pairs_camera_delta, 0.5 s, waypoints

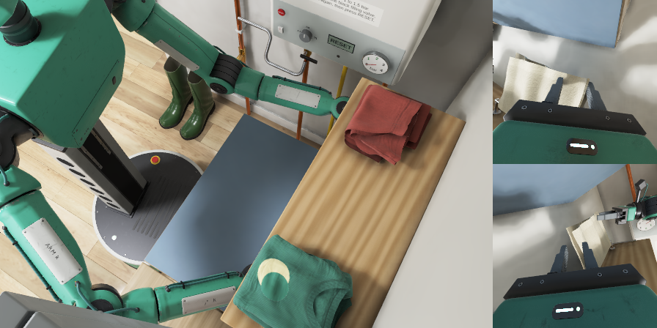R 211 211 1103, 88 -38 29, -43 -89 15, 29. L 380 24 1197, 48 87 -10, 85 -44 30, 46. Base. Camera 2142, -6 -40 -91

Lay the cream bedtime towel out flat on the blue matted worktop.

R: position x=+0 y=+0 z=+0 | L: position x=+0 y=-1 z=-1
